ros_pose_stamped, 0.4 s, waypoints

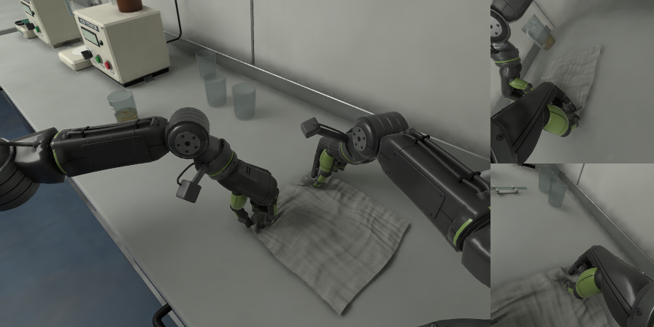R 501 -387 14, -1 26 -97, 100 -3 -2, 4, tips 15 33 124, 16 60 125, 6 43 75, -10 40 66, -21 39 60. L 379 -257 13, 0 1 -100, 6 100 1, 3, tips 15 -34 123, 16 -60 124, 7 -44 68, -10 -41 60, -21 -40 55. Camera 1 -266 489, 76 5 -65, 3 -100 -4
right_pose: {position: {x: 0.5013, y: -0.3873, z: 0.0144}, orientation: {x: -0.713, y: -0.689, z: -0.088, w: 0.098}}
right_gripper: {position: 0.0040}
right_thumb: {thumb_x: 0.0152, thumb_y: 0.0325, thumb_z: 0.1240}
right_index: {index_x: 0.0157, index_y: 0.0596, index_z: 0.1247}
right_middle: {middle_x: 0.0064, middle_y: 0.0434, middle_z: 0.0746}
right_ring: {ring_x: -0.0097, ring_y: 0.0403, ring_z: 0.0659}
right_little: {little_x: -0.0214, little_y: 0.0391, little_z: 0.0597}
left_pose: {position: {x: 0.3788, y: -0.2568, z: 0.0135}, orientation: {x: 0.031, y: 1.000, z: 0.003, w: 0.001}}
left_gripper: {position: 0.0027}
left_thumb: {thumb_x: 0.0151, thumb_y: -0.0341, thumb_z: 0.1225}
left_index: {index_x: 0.0158, index_y: -0.0598, index_z: 0.1236}
left_middle: {middle_x: 0.0067, middle_y: -0.0437, middle_z: 0.0679}
left_ring: {ring_x: -0.0096, ring_y: -0.0406, ring_z: 0.0601}
left_little: {little_x: -0.0212, little_y: -0.0400, little_z: 0.0545}

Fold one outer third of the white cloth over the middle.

right_pose: {position: {x: 0.4983, y: -0.3871, z: 0.0104}, orientation: {x: -0.713, y: -0.689, z: -0.085, w: 0.101}}
right_gripper: {position: 0.0000}
right_thumb: {thumb_x: 0.0152, thumb_y: 0.0386, thumb_z: 0.1231}
right_index: {index_x: 0.0163, index_y: 0.0556, index_z: 0.1242}
right_middle: {middle_x: 0.0064, middle_y: 0.0434, middle_z: 0.0726}
right_ring: {ring_x: -0.0097, ring_y: 0.0404, ring_z: 0.0643}
right_little: {little_x: -0.0213, little_y: 0.0392, little_z: 0.0582}
left_pose: {position: {x: 0.3785, y: -0.2592, z: 0.0104}, orientation: {x: 0.032, y: 0.999, z: 0.006, w: 0.001}}
left_gripper: {position: 0.0020}
left_thumb: {thumb_x: 0.0151, thumb_y: -0.0351, thumb_z: 0.1235}
left_index: {index_x: 0.0160, index_y: -0.0601, index_z: 0.1244}
left_middle: {middle_x: 0.0066, middle_y: -0.0437, middle_z: 0.0667}
left_ring: {ring_x: -0.0096, ring_y: -0.0411, ring_z: 0.0591}
left_little: {little_x: -0.0209, little_y: -0.0400, little_z: 0.0545}
